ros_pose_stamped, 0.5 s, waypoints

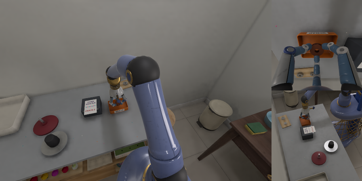R 544 92 68, 1 0 -100, 50 87 0, 32, tips 0 -24 146, 21 12 146, -21 12 146. Base. Camera 18 127 698, 67 -21 -71, -30 -95 0
pose: {position: {x: 0.5438, y: 0.0915, z: 0.0676}, orientation: {x: 0.259, y: 0.966, z: 0.001, w: 0.005}}
gripper: {position: 0.0323}
thumb: {thumb_x: 0.0000, thumb_y: -0.0237, thumb_z: 0.1459}
index: {index_x: 0.0212, index_y: 0.0122, index_z: 0.1457}
middle: {middle_x: -0.0210, middle_y: 0.0123, middle_z: 0.1455}
base: {forward: 0.0000, left: 0.0000, turn_left: 0.000}

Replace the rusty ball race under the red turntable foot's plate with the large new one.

pose: {position: {x: 0.5444, y: 0.0929, z: 0.0579}, orientation: {x: 0.258, y: 0.966, z: 0.001, w: 0.005}}
gripper: {position: 0.0178}
thumb: {thumb_x: 0.0000, thumb_y: 0.0011, thumb_z: 0.1330}
index: {index_x: -0.0070, index_y: -0.0056, index_z: 0.1277}
middle: {middle_x: 0.0078, middle_y: -0.0040, middle_z: 0.1275}
base: {forward: 0.0001, left: -0.0002, turn_left: 0.000}
